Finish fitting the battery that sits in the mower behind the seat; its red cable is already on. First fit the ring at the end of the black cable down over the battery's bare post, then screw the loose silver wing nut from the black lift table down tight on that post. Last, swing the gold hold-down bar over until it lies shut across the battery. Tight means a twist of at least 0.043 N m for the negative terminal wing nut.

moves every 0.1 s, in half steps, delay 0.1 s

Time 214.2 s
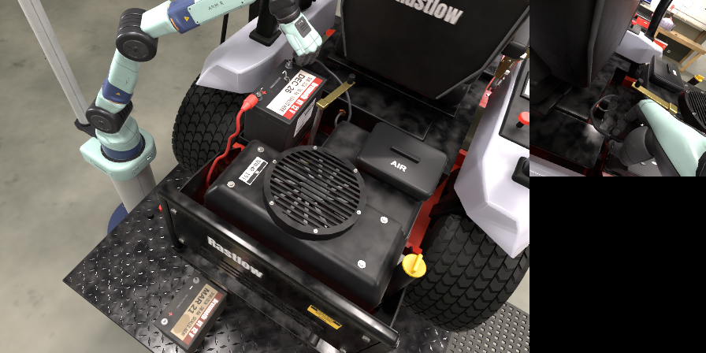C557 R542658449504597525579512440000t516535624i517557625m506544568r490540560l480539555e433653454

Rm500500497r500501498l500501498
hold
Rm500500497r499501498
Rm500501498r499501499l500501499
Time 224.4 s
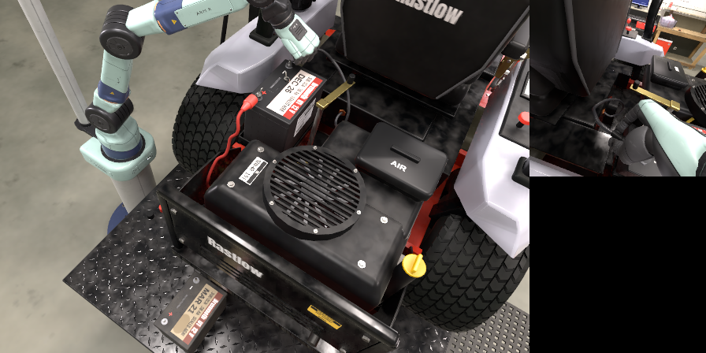C557 R542655450516591539580512441000t517540623i516554625m507545562r490543556l478542551e425650452

Ri502487495r499499503
hold
hold
Rr500500503
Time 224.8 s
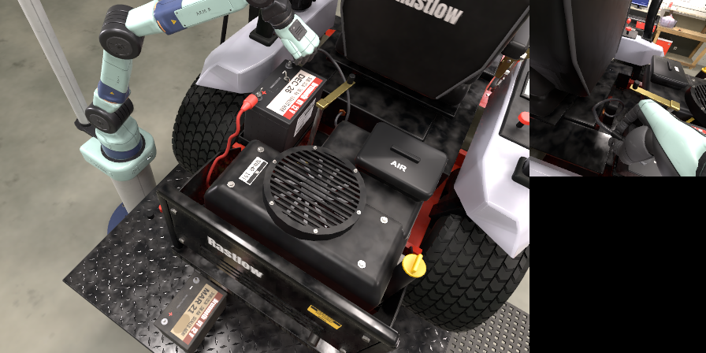C557 R542655449516591539580512441000t517540623i516554625m507545562r489542558l478542551e425650452

hold
Rr500500503
Rr500500503
hold
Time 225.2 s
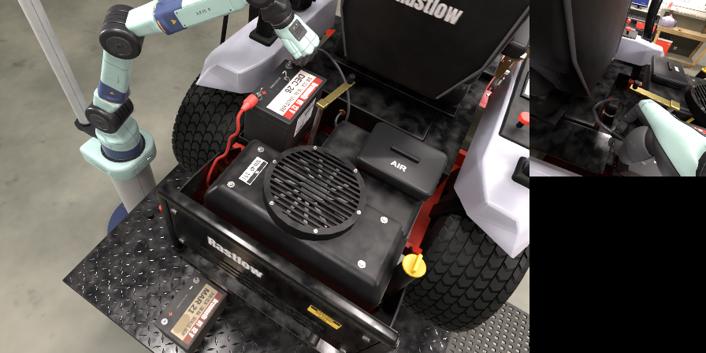C557 R542655449516591539580512441000t517540623i516554625m507545562r489542561l478542551e425650452

hold
R500500500498500502500r500497503
R502500502
R502500502498500502500r500497503
Rr501497503
